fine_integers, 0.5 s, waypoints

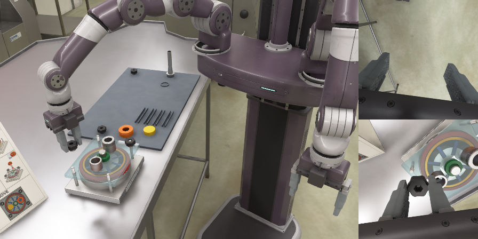R 574 -344 990, -1 0 -100, -99 13 1, 34. L 377 312 993, 0 0 -100, 0 100 0, 94. Base. Camera 1026 430 1630, -64 -52 -56, -61 79 -3
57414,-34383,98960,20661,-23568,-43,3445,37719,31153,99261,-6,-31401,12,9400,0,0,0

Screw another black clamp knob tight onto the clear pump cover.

58896,-34492,96981,20816,-23507,17,2451,37684,31120,99285,-3,-31406,-3,9400,-19,-2,0
